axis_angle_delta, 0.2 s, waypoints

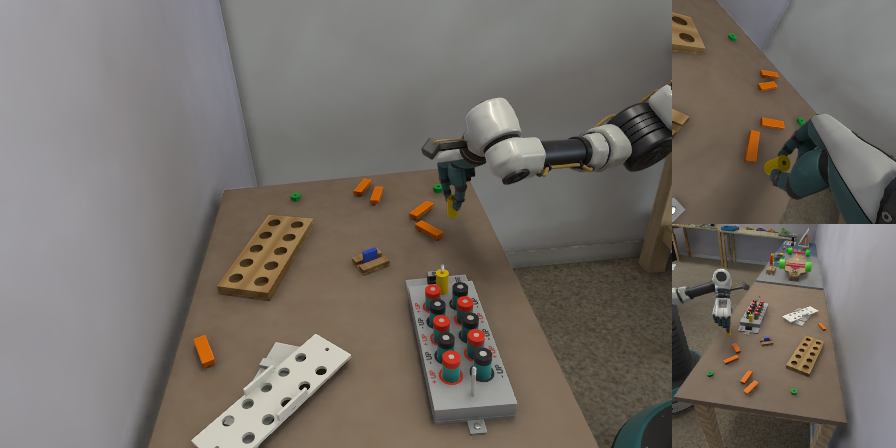R 417 -537 100, 0 0 -100, -25 -97 0, 7, tips 15 30 124, 16 60 125, 7 45 63, -10 42 56, -22 42 51. Base. Camera 1044 154 667, -39 -74 -55, -85 52 -10

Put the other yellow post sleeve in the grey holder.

position: 3.7 4.7 0.7; rotation: 0.04 -0.04 1.00 8.5; gripper: 0.0; thumb: 0.1 1.4 -0.4; index: 0.2 -1.4 -0.5; middle: 0.0 0.0 0.0; ring: 0.0 0.0 0.0; little: 0.1 -0.1 0.0
